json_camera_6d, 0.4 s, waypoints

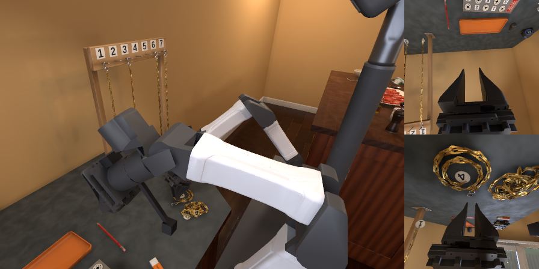R -103 249 915, -46 89 7, 67 39 -63, 17. L -201 153 496, -75 39 53, -37 42 -83, 32. Camera 1497, 4 -87 -50
{"right": {"position": [-0.103, 0.249, 0.915], "rotation": [0.590, 0.243, 0.770, 0.665, 0.394, -0.634], "gripper": 0.017}, "left": {"position": [-0.201, 0.153, 0.496], "rotation": [0.550, 0.818, 0.168, -0.370, 0.419, -0.830], "gripper": 0.032}}

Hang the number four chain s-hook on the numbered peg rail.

{"right": {"position": [-0.104, 0.268, 0.927], "rotation": [0.601, 0.220, 0.768, 0.671, 0.384, -0.634], "gripper": 0.017}, "left": {"position": [-0.201, 0.153, 0.496], "rotation": [0.546, 0.821, 0.164, -0.371, 0.413, -0.831], "gripper": 0.032}}
